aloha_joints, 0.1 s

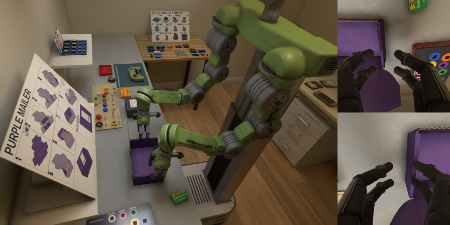R joints -13 -10 41 77 128 138 53, 463 -107 871, 1 0 -100, 4 100 0, 37, tips 19 -8 146, 18 45 147, -18 44 146, -18 -8 146. L joints 0 -22 49 92 126 141 32, 456 199 935, 18 0 -98, 5 100 1, 37, tips 18 8 147, 18 -45 146, -18 -45 147, -18 8 147. Torso joints 767. Base. Camera 607 677 1767, -25 -69 -68, -96 24 11
[0.005, -0.381, 0.857, 1.610, 2.194, 2.456, 0.562, 0.29, 0.018, 0.008, 0.147, 0.018, -0.045, 0.146, -0.018, -0.045, 0.147, -0.018, 0.008, 0.147, -0.234, -0.167, 0.710, 1.344, 2.225, 2.406, 0.930, 0.30, 0.019, -0.008, 0.146, 0.018, 0.045, 0.147, -0.018, 0.044, 0.146, -0.018, -0.008, 0.146, 0.767, 0.000, 0.000, 0.000]

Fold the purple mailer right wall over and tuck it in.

[0.004, -0.372, 0.855, 1.601, 2.195, 2.455, 0.564, 0.30, 0.018, 0.008, 0.148, 0.018, -0.045, 0.147, -0.018, -0.044, 0.147, -0.018, 0.008, 0.147, -0.232, -0.144, 0.656, 1.335, 2.265, 2.344, 0.973, 0.29, 0.019, -0.008, 0.147, 0.018, 0.045, 0.147, -0.018, 0.045, 0.147, -0.018, -0.008, 0.146, 0.767, 0.000, 0.000, 0.000]
